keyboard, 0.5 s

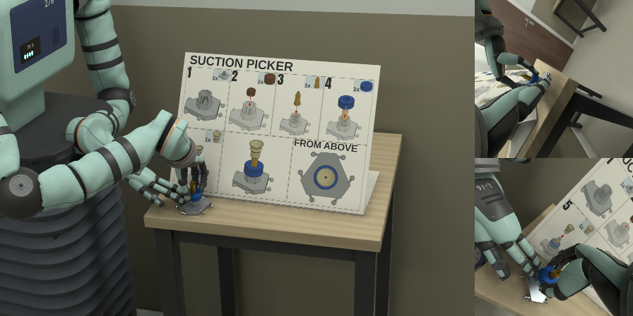R -128 789 1414, 0 100 0, 44 0 90, 27, tips 13 20 104, 20 59 105, 5 60 105. L -221 842 1458, 18 97 18, -93 11 35, 25, tips 47 -87 63, 23 -121 81, 4 -129 86. Base. Camera 827, -2 45 89, 100 5 0

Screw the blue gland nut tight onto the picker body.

R> s1 e25 x15 L> x15
